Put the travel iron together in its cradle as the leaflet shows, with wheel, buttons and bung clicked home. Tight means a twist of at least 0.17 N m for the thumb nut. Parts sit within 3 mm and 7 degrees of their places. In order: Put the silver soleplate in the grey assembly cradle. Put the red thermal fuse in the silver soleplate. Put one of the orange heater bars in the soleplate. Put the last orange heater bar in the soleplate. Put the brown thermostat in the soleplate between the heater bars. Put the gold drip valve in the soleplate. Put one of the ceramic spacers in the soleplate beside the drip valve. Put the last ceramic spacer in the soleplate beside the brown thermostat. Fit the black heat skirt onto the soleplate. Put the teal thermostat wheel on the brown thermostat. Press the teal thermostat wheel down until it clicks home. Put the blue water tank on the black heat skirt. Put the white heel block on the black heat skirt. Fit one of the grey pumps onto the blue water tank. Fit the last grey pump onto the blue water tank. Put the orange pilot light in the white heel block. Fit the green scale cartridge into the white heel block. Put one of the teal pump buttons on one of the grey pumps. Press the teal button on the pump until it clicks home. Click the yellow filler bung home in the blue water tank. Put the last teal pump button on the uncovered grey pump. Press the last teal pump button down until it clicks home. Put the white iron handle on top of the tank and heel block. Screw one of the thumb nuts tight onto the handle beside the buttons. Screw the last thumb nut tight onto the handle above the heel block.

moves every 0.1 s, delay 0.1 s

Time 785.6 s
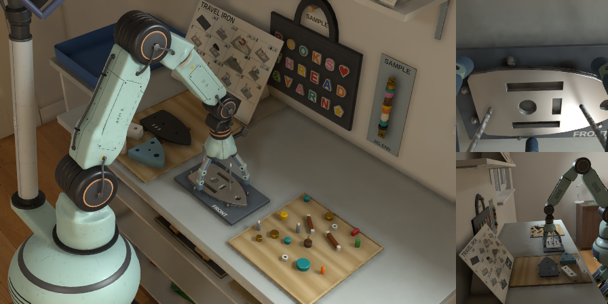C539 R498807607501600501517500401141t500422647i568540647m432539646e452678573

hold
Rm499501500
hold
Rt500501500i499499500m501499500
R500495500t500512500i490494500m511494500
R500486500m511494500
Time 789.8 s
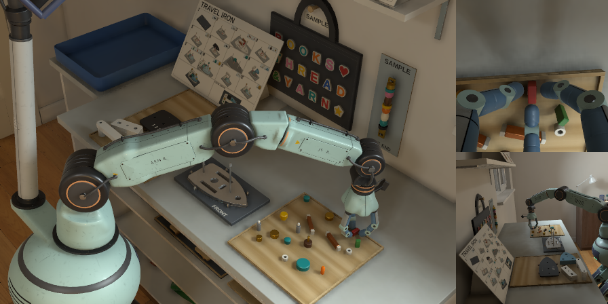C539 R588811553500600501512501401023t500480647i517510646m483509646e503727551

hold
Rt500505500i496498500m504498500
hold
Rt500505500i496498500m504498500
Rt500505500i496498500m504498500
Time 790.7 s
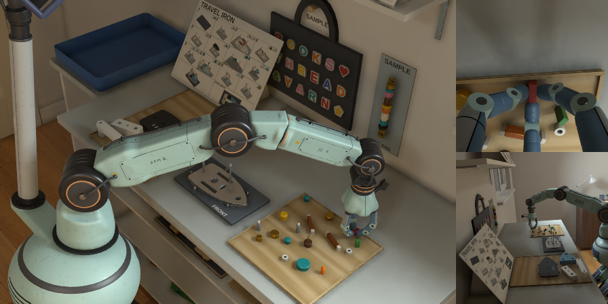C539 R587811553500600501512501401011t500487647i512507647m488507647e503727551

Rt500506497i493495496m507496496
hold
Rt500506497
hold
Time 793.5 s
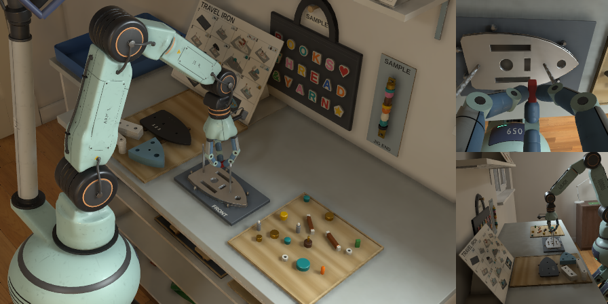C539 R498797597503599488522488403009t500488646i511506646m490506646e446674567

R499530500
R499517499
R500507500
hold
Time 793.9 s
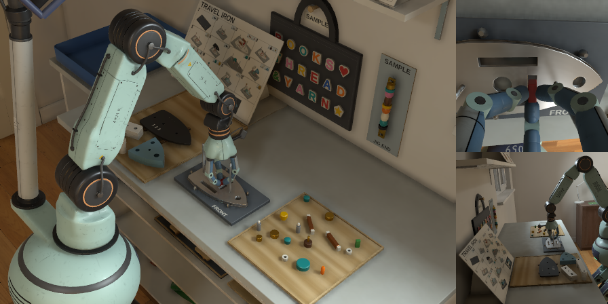C539 R498806597503599489522488403009t500488646i511506646m490506646e451677571

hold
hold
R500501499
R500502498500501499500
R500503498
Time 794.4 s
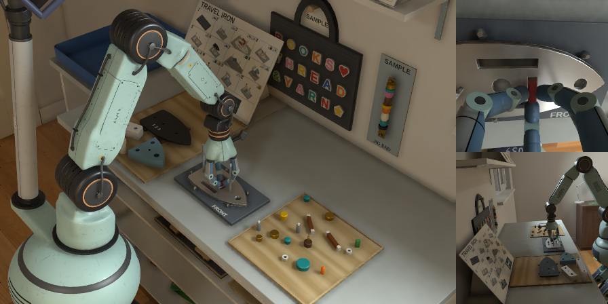C539 R498806597503599489522488403009t500488646i511506646m490506646e451677571

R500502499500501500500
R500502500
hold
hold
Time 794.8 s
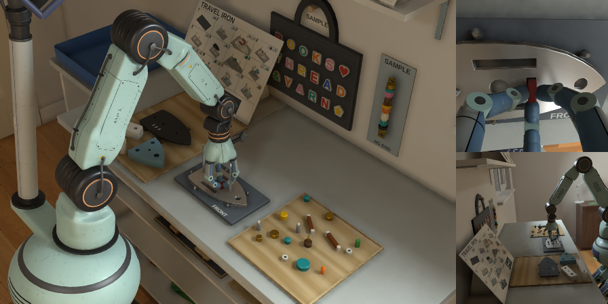C539 R498807597504599489520488403009t500488646i511506646m490506646e451677571

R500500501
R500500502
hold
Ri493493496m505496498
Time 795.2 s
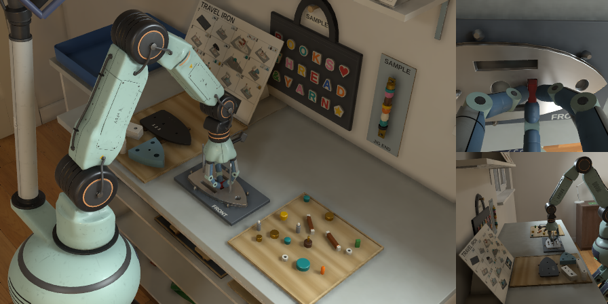C539 R498807597504599489520488403009t500488646i511506646m490506646e451677572

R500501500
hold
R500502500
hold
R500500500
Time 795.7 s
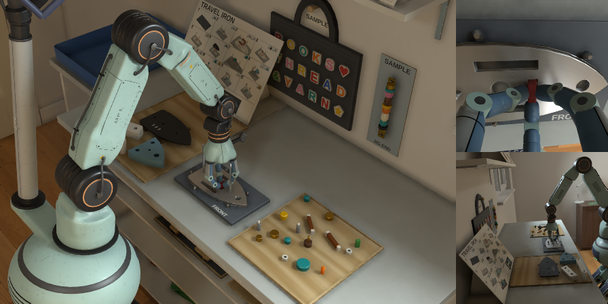C539 R498807597504599489520488403008t500488646i511506646m490505646e452678572

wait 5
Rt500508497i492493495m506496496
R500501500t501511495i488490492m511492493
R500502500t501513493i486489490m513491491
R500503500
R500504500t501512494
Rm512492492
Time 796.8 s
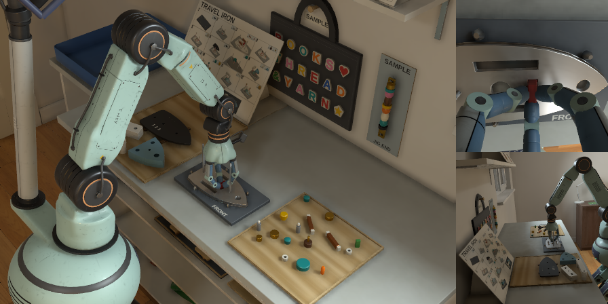C539 R498808597504599489520488403007t500489646i511506645m491505645e452678572

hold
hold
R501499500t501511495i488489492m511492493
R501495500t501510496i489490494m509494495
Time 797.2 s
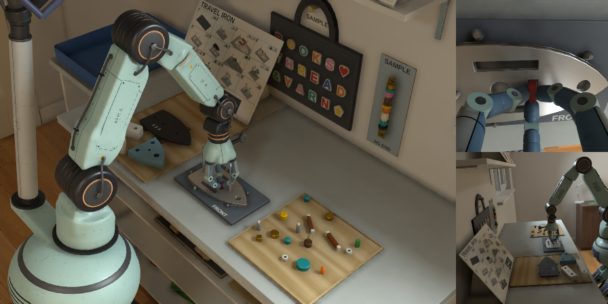C539 R498807597504599489520488403007t500488646i511505646m490505645e452678572

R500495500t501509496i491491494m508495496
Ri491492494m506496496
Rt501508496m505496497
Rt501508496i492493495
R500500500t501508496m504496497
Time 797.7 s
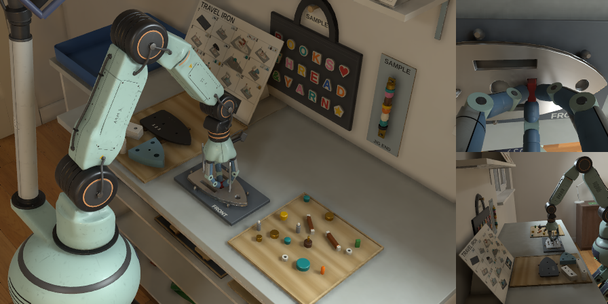C539 R498807597504599489520488403008t500487647i511505646m490505646e451677571

Rt501508496
Rt501508496
Rt501508496
Rt501507497i493494496m504497498
Rt500503498i497498498m502499499
Rt500499500i501500500m499500500
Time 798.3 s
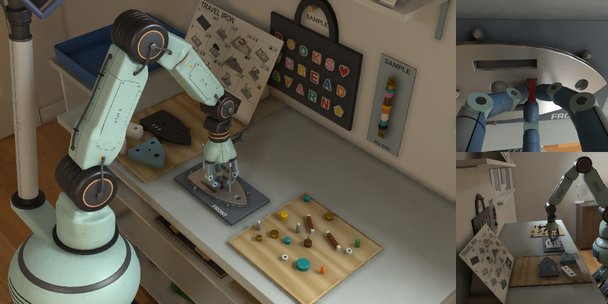C539 R498807597504599489520488403009t500487647i512506646m490505646e451677571

Rt500497500i502501500m498501500
Ri502501500m498501500
hold
hold
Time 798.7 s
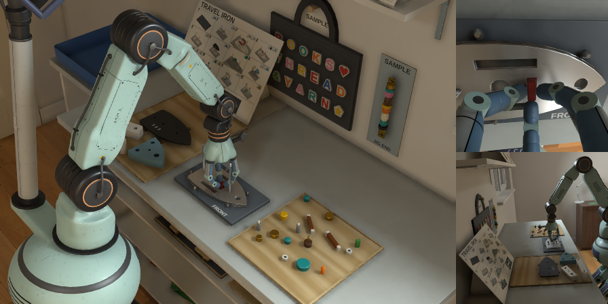C539 R498807597504599489520488403014t500484647i514507647m488506646e451677571

R500497500m499501500
R500493500
R500492500m499502501
R500492500i500501500
hold
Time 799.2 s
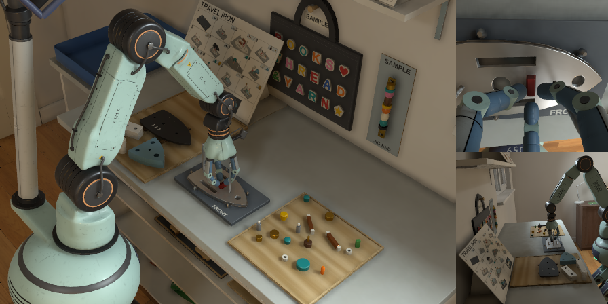C539 R498803597504599489520488403015t500484647i514507647m487508647e449676570

R500498500
hold
hold
R501503501499496499500
R501505501499491498500
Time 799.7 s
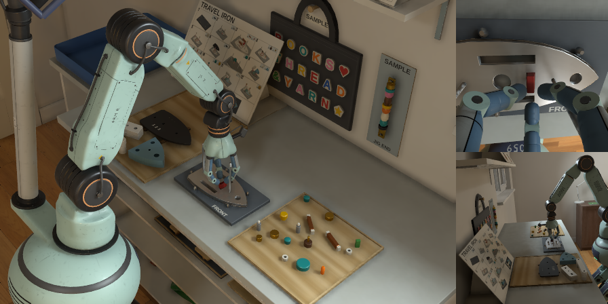C539 R498803597504599488522488403016t500484647i514508647m486508647e449676570

R502503502499487497500
R502500502499486496500
R501499501499490497500
hold
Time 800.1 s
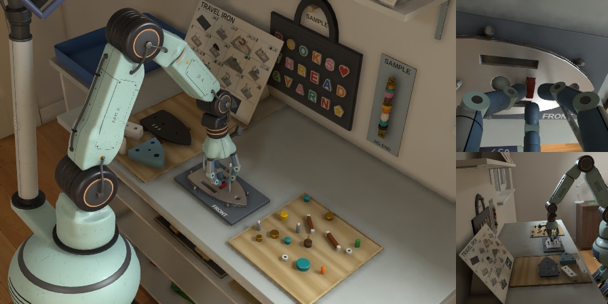C539 R499804598511599488537485408016t500484647i514508647m486508647e448676570

hold
hold
Rt500506500i496497500m505497500
hold
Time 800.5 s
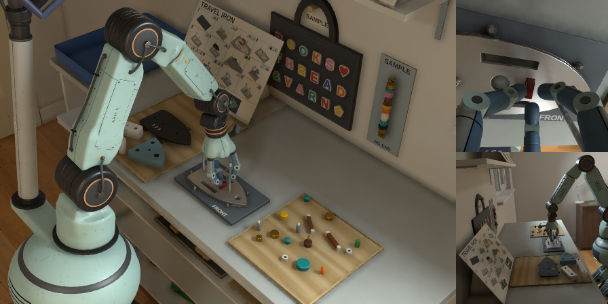C539 R499804598511599488539485409014t500485647i513508647m487507647e448676570

Rt500506500i495497500m505497500
Rt500506500i495497500m505497500
Rt500506500i495498500m505497500
Ri495497499m505497499
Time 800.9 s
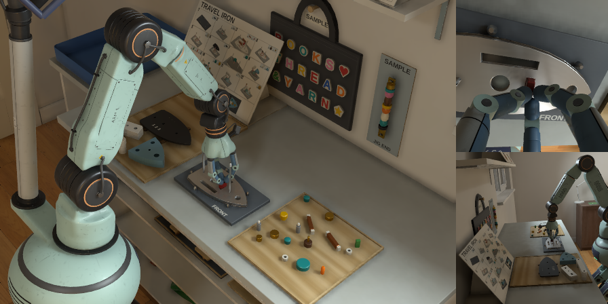C539 R499804598511599488539485409001t500493648i508505647m493504648e448676570

R500501500t500504498i495497498m505497497
R500503500t500506497i494496497m507496496
R500505500501501501500i494496497
R500507500t500506497m506496497
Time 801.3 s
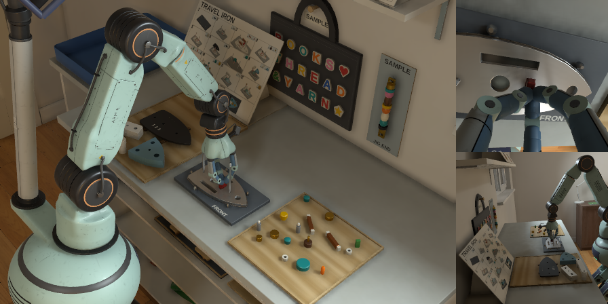C539 R499804598510599489538486409000t500494647i507504648m494504647e448676570

R501510500500500500500t500515492i483490488m517489489
R501512500t500523485i472484477m527483477
R501513499t500527481i468481471m532480471
R501514499
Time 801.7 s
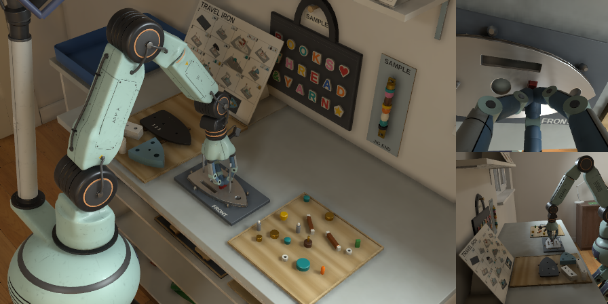C539 R499806598511599489538485409000t500496646i506504646m495504646e449677571

R501514499
hold
Rm531480472
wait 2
R501510498t500522484i472483475m528482475
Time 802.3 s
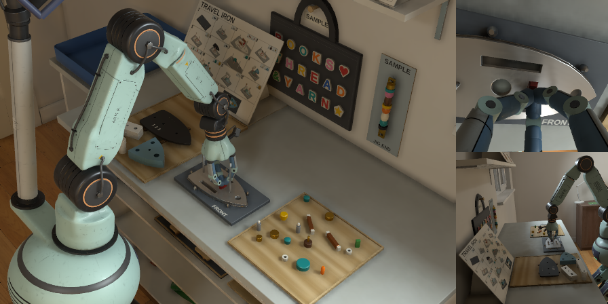C539 R499806598511599489538485409000t500496646i506504646m496505646e450677571

R501506498t500510493i484490488m515489488
R501500498t500496499i500499498m499499498
R501495499t500491501i506503501m493503501
R500489500
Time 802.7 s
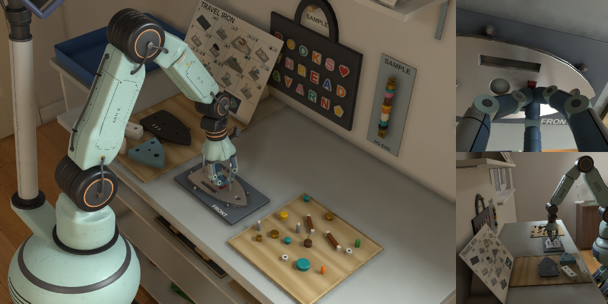C539 R499805598511599488538485409004t500489646i509505646m492505646e449676571

R500486500t500495501
R500490500i502501500
Rm499500500
hold
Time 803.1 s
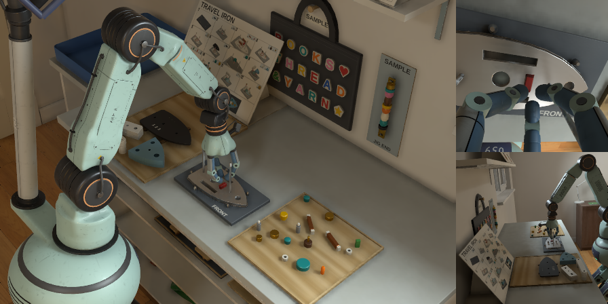C539 R499801598511599489538485409011t500486647i511507647m489507647e447675569

hold
Rt500506500i496498500m505497500
hold
Rt500506500i496497500m505497500
Rt500506500i495497500m505497500
